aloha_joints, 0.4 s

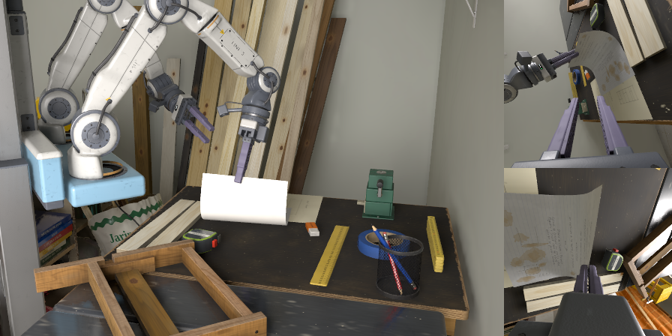R joints 15 25 110 -18 65 41, 576 -333 126, -38 -18 -91, -64 -66 40, 2. L joints -12 20 137 102 57 -59, 612 -88 183, 19 -88 -44, -19 41 -89, 30. Torso joints 699. Camera -56 -1463 539, 49 83 -29, 86 -51 0
[-0.207, 0.353, 2.395, 1.776, 0.993, -1.038, 0.38, 0.262, 0.445, 1.924, -0.306, 1.133, 0.721, 0.02, 0.699]

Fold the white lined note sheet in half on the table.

[-0.293, 0.588, 2.365, 1.988, 1.135, -1.616, 0.38, 0.065, 0.684, 1.704, -0.442, 1.427, 0.986, 0.00, 0.699]
